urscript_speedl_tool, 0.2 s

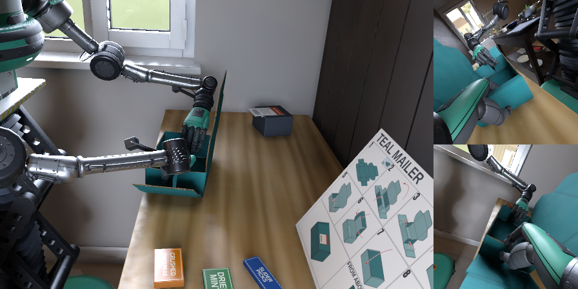R -104 527 896, -22 92 32, 18 -28 94, 0, tips 16 39 124, 24 53 126, 6 52 125, -10 43 56, -22 42 51. L -71 554 1125, -18 96 -19, 14 22 97, 3, tips 16 -41 122, 21 -60 124, 4 -59 125, -12 -60 120, -27 -64 109. Base. Camera 1419, 2 43 90, 100 -5 0

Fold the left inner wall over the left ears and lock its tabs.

speedl(in_tool([0.000, 0.000, 0.000, 0.00, 0.00, 0.00]), a=5) # right
rq_move(253) # right
set_thumb([0.000, 0.000, 0.000]) # right
set_index([0.000, 0.000, 0.000]) # right
set_middle([0.000, 0.000, 0.000]) # right
set_ring([0.000, 0.000, 0.000]) # right
set_little([0.000, 0.000, 0.000]) # right
speedl(in_tool([0.005, -0.003, 0.002, -0.49, -0.03, -0.14]), a=5) # left
rq_move(255) # left
set_thumb([-0.008, 0.035, 0.019]) # left
set_index([0.001, -0.020, 0.008]) # left
set_middle([0.000, -0.006, 0.003]) # left
set_ring([0.000, 0.000, 0.000]) # left
set_little([0.000, 0.000, 0.000]) # left
set_base([0.000, 0.000, 0.00])
